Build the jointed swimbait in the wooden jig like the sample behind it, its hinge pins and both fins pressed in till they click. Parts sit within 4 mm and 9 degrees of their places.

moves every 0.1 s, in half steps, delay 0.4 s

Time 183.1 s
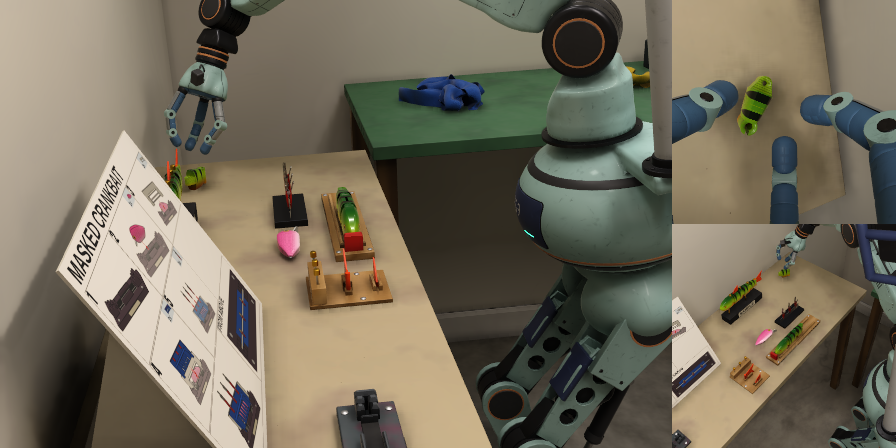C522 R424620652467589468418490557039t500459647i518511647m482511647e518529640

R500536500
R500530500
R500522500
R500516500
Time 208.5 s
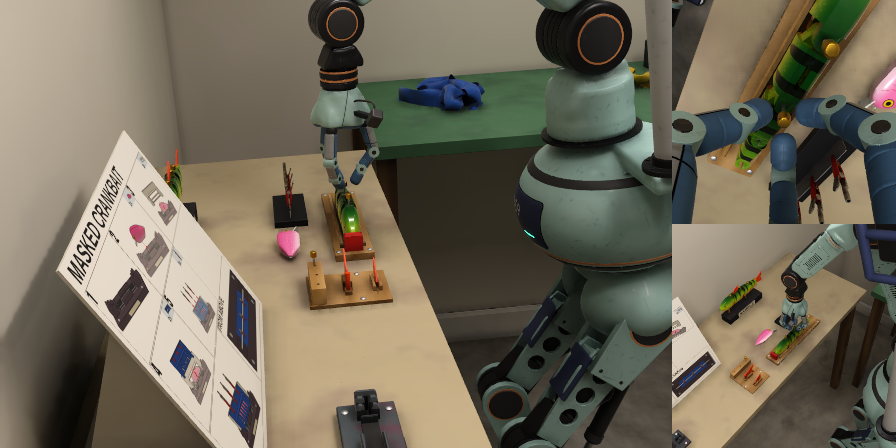C522 R496615588499600500400499491018t500483646i515509646m485508646e553489604

R475522397
R476522396
R476522396500500500500
R476522398
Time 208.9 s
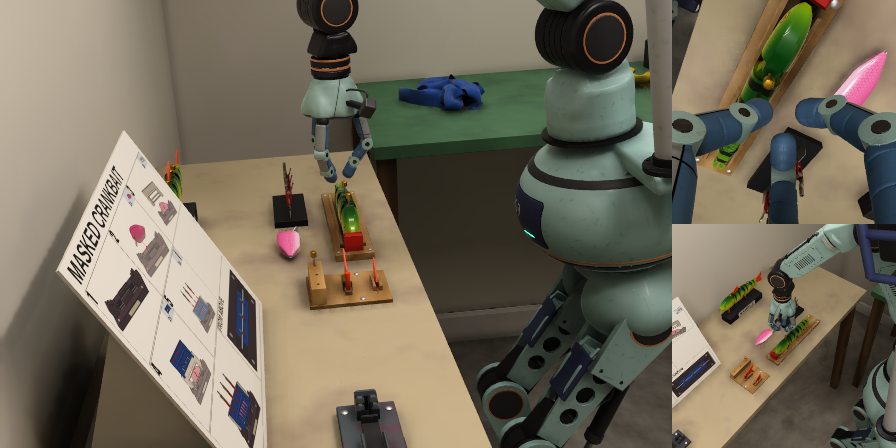C522 R492614569500600500400500491018t500483646i515509646m485508646e551491598

R479526404
R482530418
R488534449
R494536483
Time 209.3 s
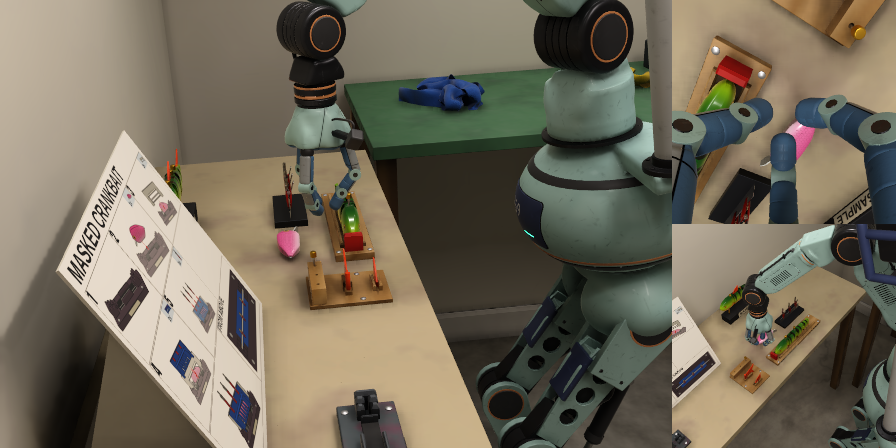C522 R487619546500600501400500491018t500483646i515509646m485508646e543500585

R499530499
R501520501
R501512501
hold
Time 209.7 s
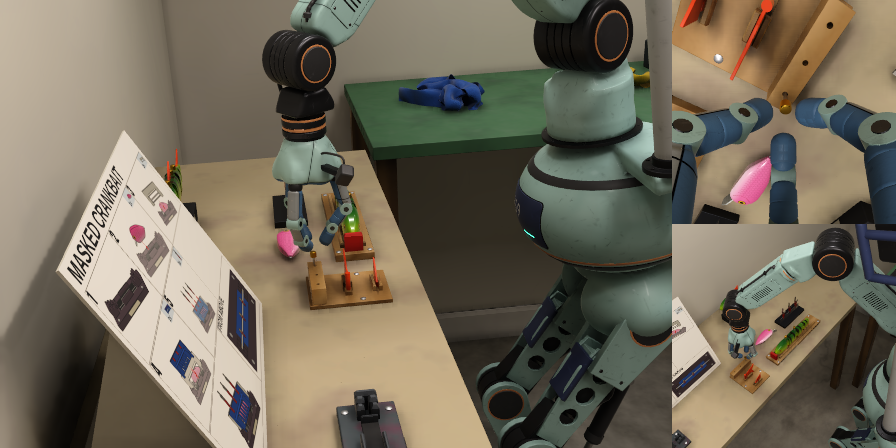C522 R484626537500600501400500491018t500483646i515509646m485508646e538508577

hold
hold
Rt500504500i496498500m504498500
hold
